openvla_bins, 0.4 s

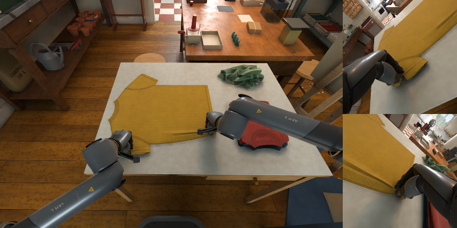R 165 70 695, -1 61 80, 1 -80 61, 0, tips 15 39 125, 24 53 126, 6 53 125, -13 48 121. L -170 140 638, 0 61 80, -1 80 -61, 0, tips 16 -39 124, 24 -51 125, 6 -52 125, -13 -48 121. Base. Head 0 52. Camera 1354, 0 -60 -80

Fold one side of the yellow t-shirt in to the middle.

128 124 124 128 128 128 0 128 128 128 128 128 128 128 128 128 128 128 128 128 112 119 128 127 129 0 128 128 128 128 128 128 128 128 128 128 128 128 128 128 128 128 128
